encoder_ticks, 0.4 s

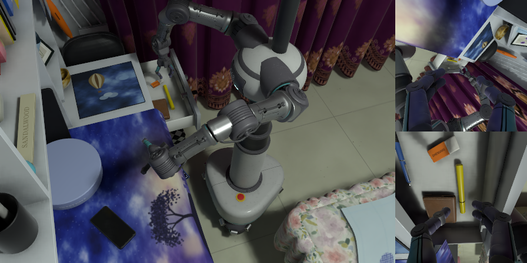R joints 114 21 -23 95 -133 31 -73, 290 -333 752, 1 18 -98, -100 -1 -1, 28, tips 0 -20 96, 8 19 97, -8 19 97. L joints 121 18 6 55 36 -77 101, 447 155 974, 4 -77 -64, 54 -52 66, 40, tips 0 26 96, 8 -26 97, -8 -25 97. Torso joints 271. Camera 508 764 1896, -18 -55 -81, -95 31 1
3343,2289,1787,3133,533,2399,1217,28,0,-20,96,8,19,97,-8,19,97,3425,2256,2117,2670,2460,1167,3194,40,0,26,96,8,-26,97,-8,-25,97,271

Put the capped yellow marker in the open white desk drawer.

3468,2226,1703,3205,506,2475,1244,28,0,-20,96,8,20,97,-8,20,97,3425,2255,2117,2669,2460,1166,3194,40,0,26,96,8,-26,97,-8,-26,97,271
